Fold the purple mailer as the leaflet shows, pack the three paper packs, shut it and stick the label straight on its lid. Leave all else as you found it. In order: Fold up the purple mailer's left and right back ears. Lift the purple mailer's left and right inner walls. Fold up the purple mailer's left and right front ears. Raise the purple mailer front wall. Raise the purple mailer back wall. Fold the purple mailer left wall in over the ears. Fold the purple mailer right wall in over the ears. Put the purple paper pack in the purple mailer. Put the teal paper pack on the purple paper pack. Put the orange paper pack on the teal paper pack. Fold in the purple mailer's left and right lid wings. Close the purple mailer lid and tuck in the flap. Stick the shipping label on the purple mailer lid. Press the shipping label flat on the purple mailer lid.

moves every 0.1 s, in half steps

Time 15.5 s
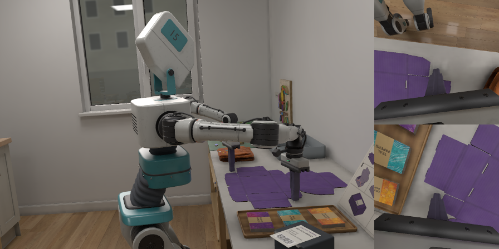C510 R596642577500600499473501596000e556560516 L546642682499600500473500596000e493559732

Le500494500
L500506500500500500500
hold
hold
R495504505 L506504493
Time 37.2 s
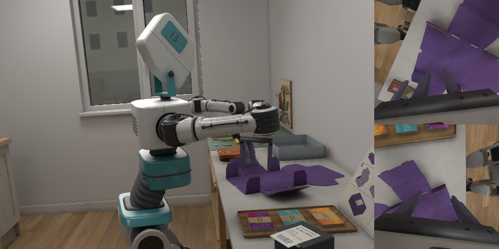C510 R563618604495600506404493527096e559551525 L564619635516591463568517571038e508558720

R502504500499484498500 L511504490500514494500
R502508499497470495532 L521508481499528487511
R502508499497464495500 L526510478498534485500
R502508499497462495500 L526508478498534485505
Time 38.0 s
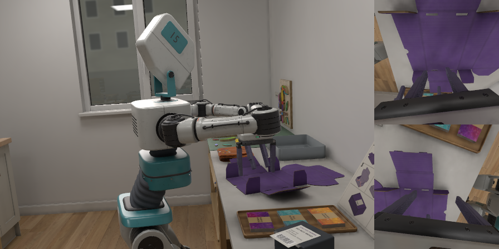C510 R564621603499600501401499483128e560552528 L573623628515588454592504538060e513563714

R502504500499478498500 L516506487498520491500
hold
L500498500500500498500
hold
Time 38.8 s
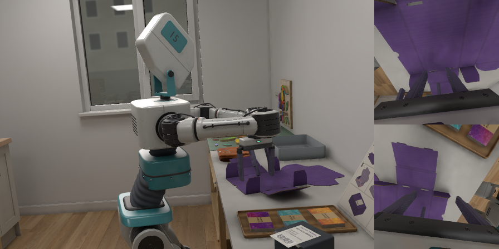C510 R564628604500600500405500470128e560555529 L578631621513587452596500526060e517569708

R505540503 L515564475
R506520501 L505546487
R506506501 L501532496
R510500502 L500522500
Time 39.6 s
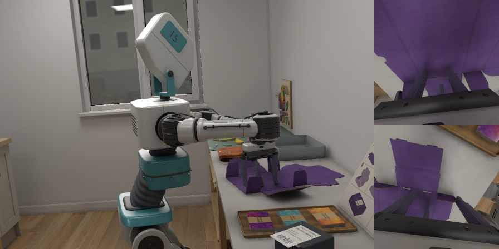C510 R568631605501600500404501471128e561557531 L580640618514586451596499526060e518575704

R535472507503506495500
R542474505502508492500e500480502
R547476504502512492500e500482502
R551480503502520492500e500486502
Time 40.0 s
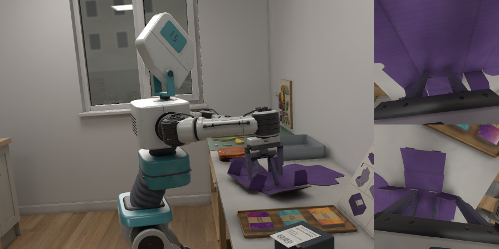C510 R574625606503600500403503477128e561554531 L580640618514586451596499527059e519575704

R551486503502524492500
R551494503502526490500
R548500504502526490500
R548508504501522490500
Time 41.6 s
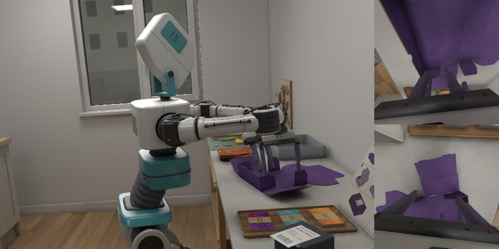C510 R591623607509600500401509506128e562553536 L577621621514587452596499528048e518565708

L424466506499500504500
L431508505499500506500
L456544503499500506494
L479578503e490532508
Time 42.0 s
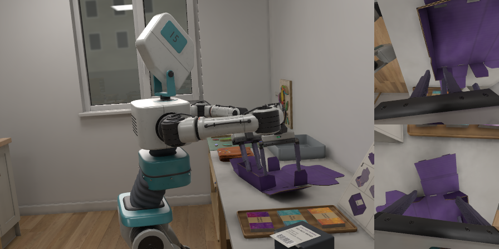C510 R591623607509600500401509506128e562553536 L564624622512587451596502528042e512565715

L493590502
L500560502
L502522500
hold
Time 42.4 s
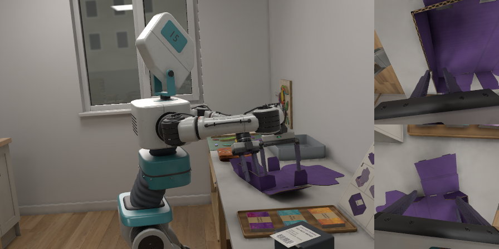C510 R591623607509600500401509506128e562553536 L564635622512587451596503528042e511571715

L500500500500500500460
L500500500500500500460
L502500500500500500460
hold
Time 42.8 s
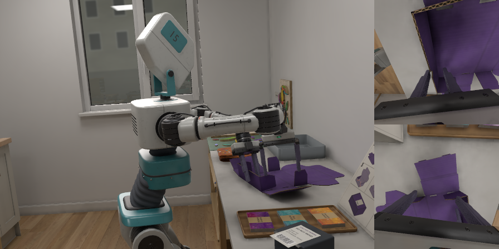C510 R591623607509600500401509506128e562553536 L564635622512587451596503528039e511571715

hold
L500500500500500500472
hold
hold
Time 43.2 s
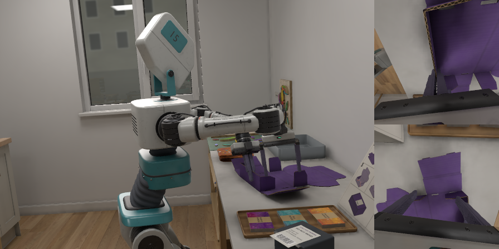C510 R592624607510599500401510507127e562553536 L563635622511586451596502526003e511571715

L508502502
L508506502
L508512502
hold
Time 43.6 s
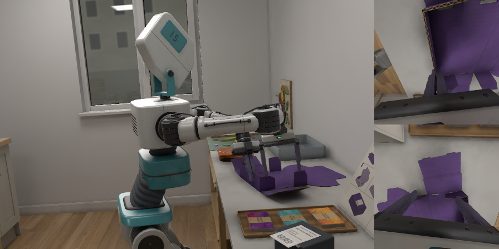C510 R592623607511599500401511507127e562553536 L563635622511586451597502526003e511571715

hold
hold
R517488506500492502491
R540472514499482504473
R564480525500472502500
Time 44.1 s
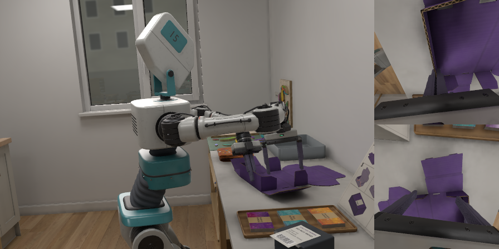C510 R595621608510600500400510502128e562552539 L564635622512586451596502527003e511571715

R575502529499468504464
R579516530499466504500
R577516530500468502500
R551512519500478500500
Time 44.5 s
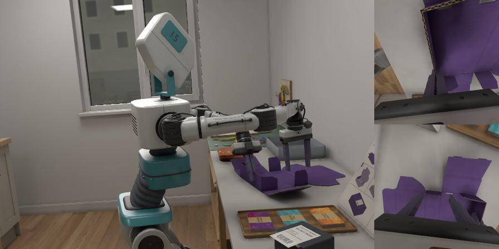C510 R610621614506600501403506478082e563555554 L564635622512586451596502527003e511571715

hold
hold
hold
hold
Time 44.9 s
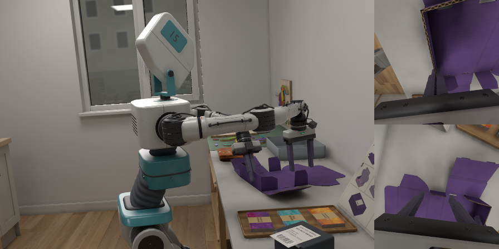C510 R614622616506600502404506472082e563556557 L564635622512586451596502527003e511571715

hold
R502502500
hold
R501502502
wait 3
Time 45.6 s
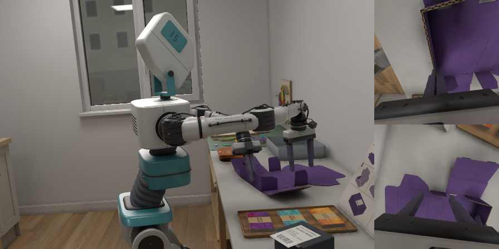C510 R615622616506600502404506472082e563556557 L564635622512586451596502527003e511571715

R498536500500502502500e500508502
R496568501500504502500
R494560500
R490532499
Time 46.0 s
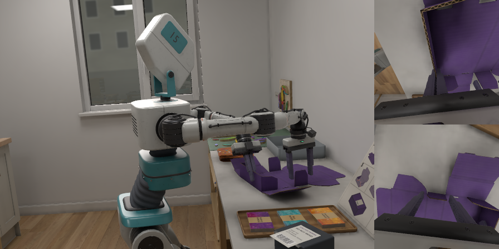C510 R614632616505600501404505474082e563560557 L564635622512586451596502527003e511571715

R486512497
R484504496
R484494496
R481486495
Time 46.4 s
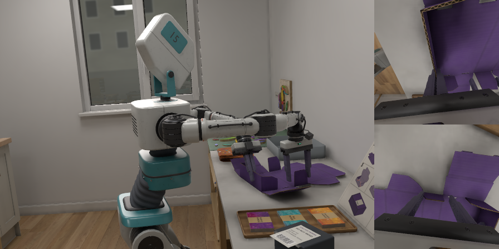C510 R611633615506600502404506474083e563560553 L564635622512586451596502527003e511571715

R473480493
R467478492
R463478491499500506500
R461482490498500510500
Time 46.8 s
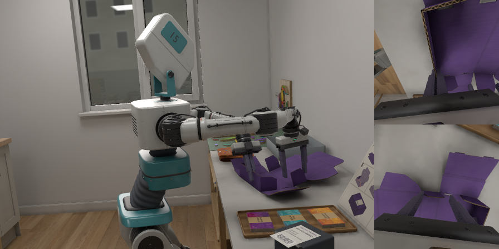C510 R606627614507600502404507474084e563557548 L563635621511586451597502526003e511571715

R457486491497500512500
R455490491497500512500
R453496490497500512500
R453502490495500511500
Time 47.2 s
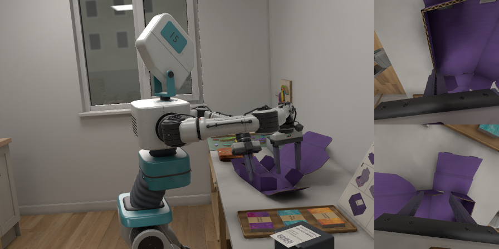C510 R598623612503600501403504475084e563555544 L563635621511586451597502526003e511571715

R452508492e499494489
R454514493
R459522492
R467528492500500506497
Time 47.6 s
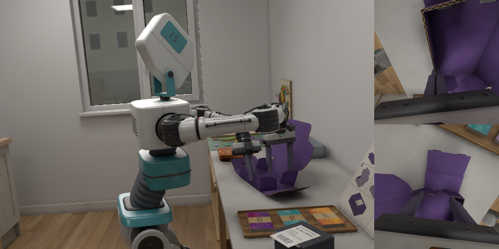C510 R590623611502600500403502475082e562554541 L563635621511586451597502526003e511571715

R479530495
R489528495499498506484
R497526497
R499518498499500506500
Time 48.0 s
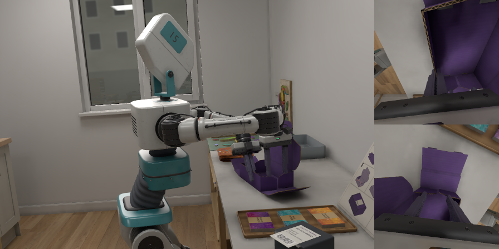C510 R587625610502600501403502474065e562555539 L563635621511586451597502526003e511571715

hold
hold
hold
L503506503501500502500
L503502503501502502523
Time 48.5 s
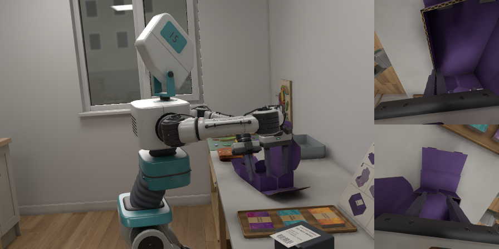C510 R587625610502600501403502474065e562555539 L563635621511586451597502525003e512571715

L503500503
L503500503500502500500
hold
R500518498 L502502500
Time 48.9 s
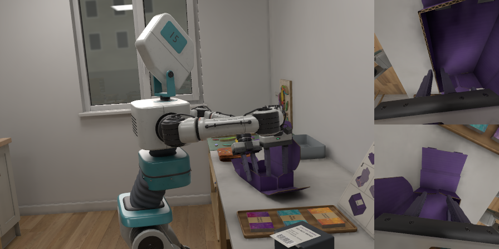C510 R586625610501600501403501474066e562555539 L564634622510586451597502524026e511571715

hold
L500496500
L499462506
L496426516502498499500e491452518
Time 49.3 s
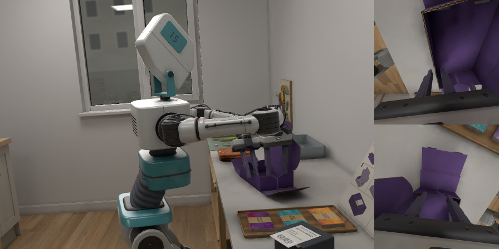C510 R586625610501600501403501474066e562555539 L563629623511586451597502524026e511570715

L490418532502494500500
L484428547499488506500
L482450562497478512500
L483468566498472516500
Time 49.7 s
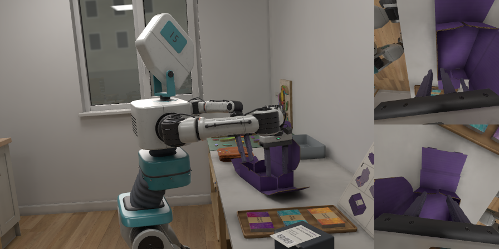C510 R586625610501600500403501474066e562555539 L560615632513587452594505534026e505561723

L485484568498470518500
L486492573498468518500
L483494574498468518500e450490535
L486494573498468518495e451488531
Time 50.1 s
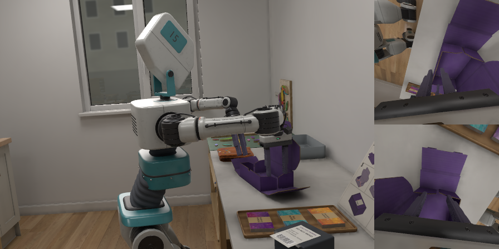C510 R586625610501600500403501474066e562555539 L556612650513587453580519558026e494559731

Re501506504 L486496573498468518500e450490526
L485496575498468518490
L485494575498468518500
L488492573499470518485
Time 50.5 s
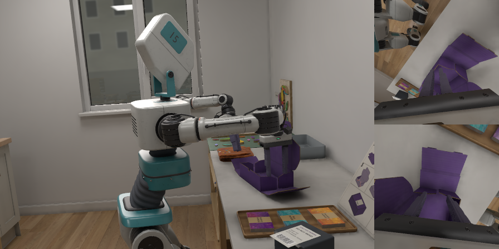C510 R586625610501600500403501474065e562555539 L552610666513588455560530575010e482558737

L490494574500470516500
L491498574498468516500
L500506574498468518500
L510512575498468518489e484498504
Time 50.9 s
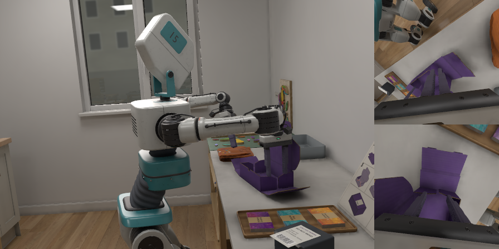C510 R586625610501600500403501474066e562555539 L551610682512589456536537586001e474558740

L517516572499468518500e491494502
L521516573500468516500
L523518572498468516500
L523522570498468516500
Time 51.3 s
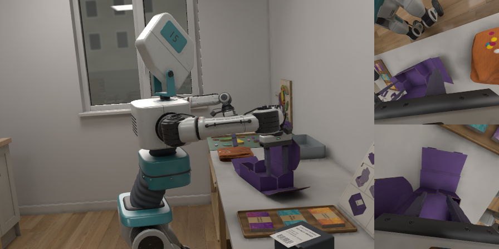C510 R586625610501600500403501474065e562554539 L554613697512590457513541590000e473558740

L524532562500468516500
L525544550500468516500
L522562528498470516500
L519578507498474514500
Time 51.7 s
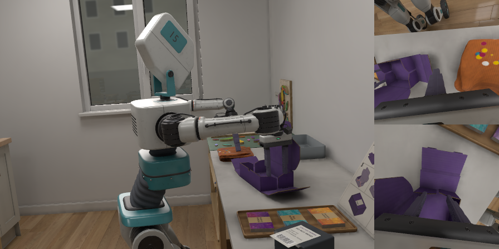C510 R586625610501600500403501474066e562554539 L559622707510590459486543589000e477560739

L518590494500484508500e518520492
L517592490
L512560493
hold
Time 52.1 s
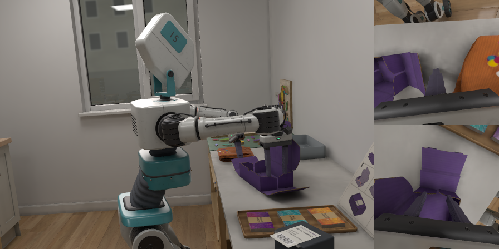C510 R586625610501600500403501474065e562554539 L562640706510591459478542588000e482565737

L502502500
hold
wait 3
L504502501
hold
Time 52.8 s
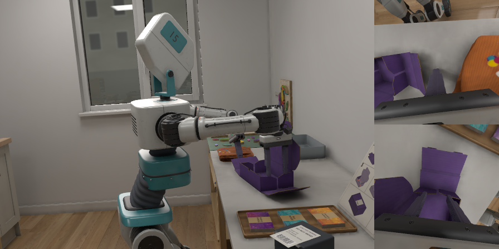C510 R586625610501600500403501474065e562554539 L562640706510591459478542588000e481566737

hold
hold
L507486479494500499512
L514470460488500497530
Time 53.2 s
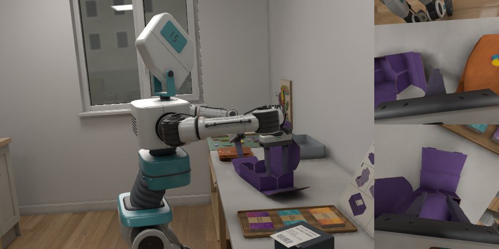C510 R586625610501600500403501474065e562554539 L562638704510590458478544587000e482566737

L515468458484500496500
L512470462483500496537
L512464453481500495500
L517456442479500495500
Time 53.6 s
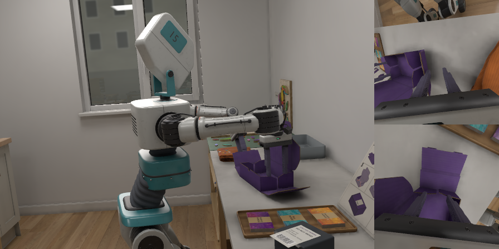C510 R586625610501600500403501474066e562554539 L565629693514582445480557580040e482566737

L520454431477500494500
L522460423475500494500e514500495
L523472419484500498500e521500491
L523484419494500500496e533500486
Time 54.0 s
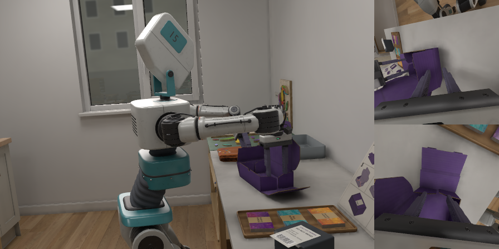C510 R586625610501600500403501474066e562554539 L569621676517573434482568571040e484566736

L523498419
L520510431500500500492
L513524456
L506534483502500500488
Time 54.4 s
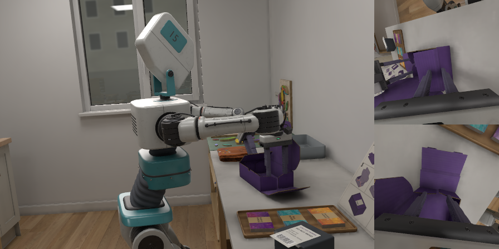C510 R586625610501600501403501474066e562554539 L573622664517573434482568571032e491567733

L502534499510500502500
L501532502519500507500
L500526500527500509500
L500524500529502507496
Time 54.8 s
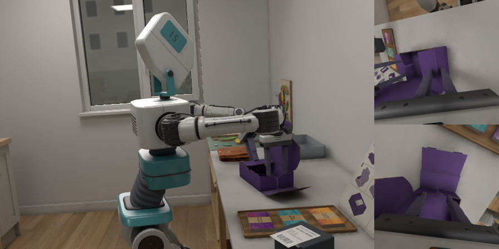C510 R586625610501600500403501474066e562554539 L573626663514582445480557580027e494565731

L500524502531502508500e536470478
L500528502531500510500e539468475
L500532500532500510497
L501538502536500511500
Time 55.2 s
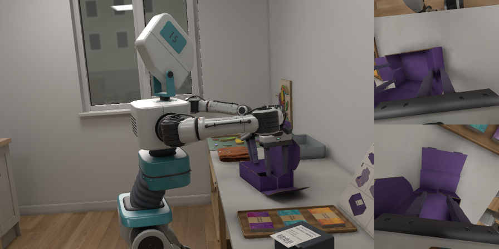C510 R586625610501600500403501474066e562555539 L573629663509594466477535591024e502558726

L502544500538500512500
L500548500539500510500
L500546500539500510500
L500538502536500511485
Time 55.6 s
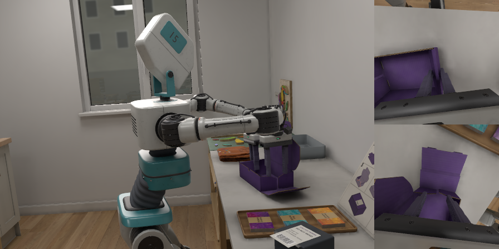C510 R586625610501600500403501474066e562554539 L573635663502600494476506597024e513554714

L500528506523500506500
L499528512508500502490
L498528514501500502490
L498528516503500503490
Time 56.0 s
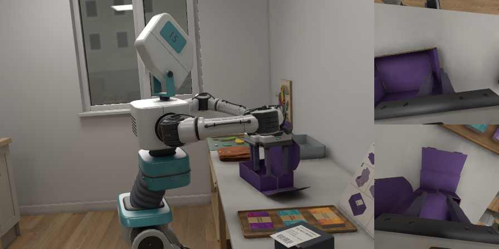C510 R586625610501600501403501474066e562555539 L573635663501600498476502597023e515553711

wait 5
L499520512
L499514512
L499508512
L499504512
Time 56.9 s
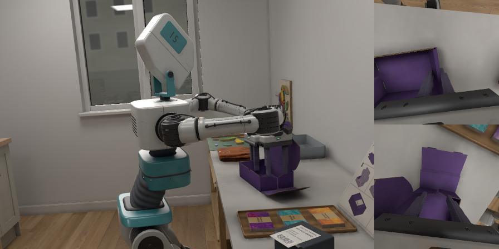C510 R586625610501600501403501474066e562555539 L573635663501600498476502597022e515553711

L499500512
L499498512
hold
hold
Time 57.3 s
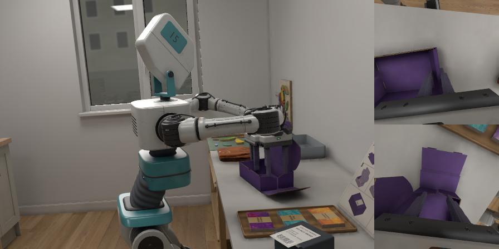C510 R586625610501600500403501474066e562554539 L573635663501600499476501597022e515553711

hold
hold
L497504512496500501500
L497504512488500499500
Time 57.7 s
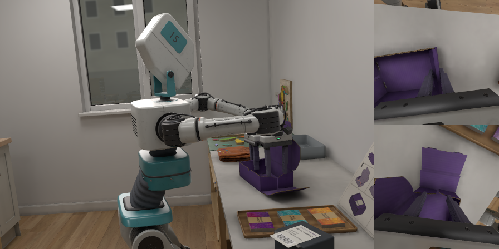C510 R586625610501600501403501474066e562554539 L573635664502600495476505597020e514553712

L499504512486500498490e476504529
L499504510486500498490
L500502508492500500491
L500502506498500501492
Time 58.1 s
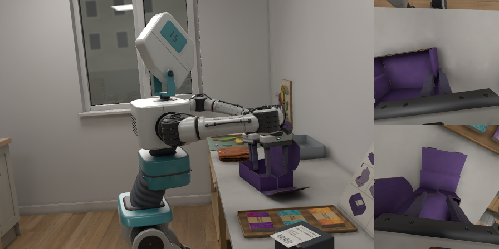C510 R586625610501600501403501474066e562554539 L572635665504599486476514596015e510555717

L500502506501500502493
L500502506501500502493
hold
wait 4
L500502506507500504500
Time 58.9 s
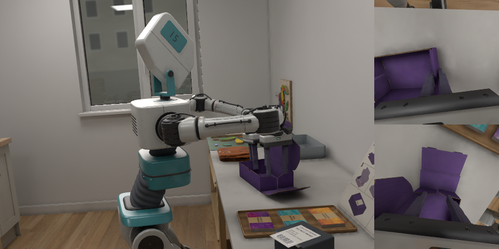C510 R586625610501600501403501474066e562554539 L572635665504599487476514596014e511555717

L500502506517500506500
L501504504521500505500
L501508504517500504500
L501514504512500503500
